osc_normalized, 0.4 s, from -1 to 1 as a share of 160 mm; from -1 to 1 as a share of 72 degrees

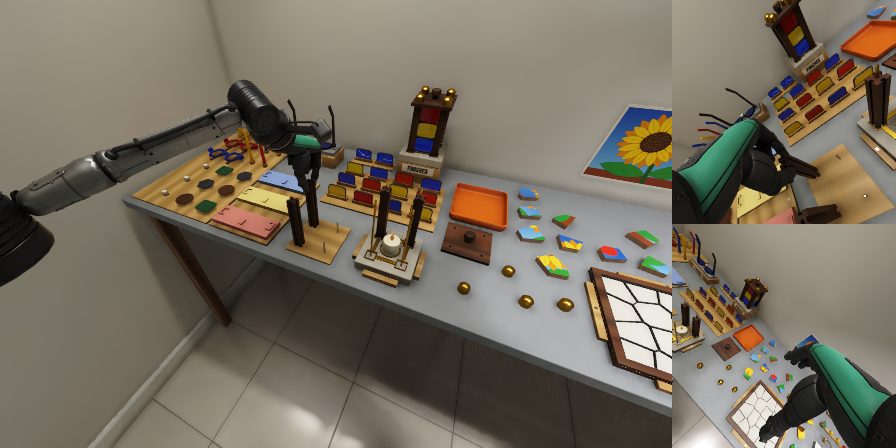R 408 -364 418, 1 0 -100, 100 -1 1, 96, tips 15 -12 123, 21 106 124, 4 106 125, -13 107 122, -28 104 102. L 636 151 130, 0 0 -100, -96 29 0, 4, tips 15 -32 124, 16 -59 125, 6 -43 71, -10 -40 63, -21 -39 57. Base. Head 9 33. Camera 161 13 462, 72 13 -68, 15 -99 -3

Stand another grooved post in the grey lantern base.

[0.000, 0.000, 0.000, 0.000, 0.000, 0.000, -1.00, 0.000, 0.000, 0.000, 0.000, 0.000, 0.000, 0.000, 0.000, 0.000, 0.000, 0.000, 0.000, 0.000, 0.000, 0.000, 0.001, 0.000, 0.066, 0.000, 0.000, 0.000, 1.00, 0.000, 0.000, 0.000, 0.000, 0.000, 0.000, 0.001, -0.002, -0.024, 0.001, 0.001, -0.026, -0.001, -0.001, -0.017, 0.000, 0.000, 0.000, 0.000, 0.000]
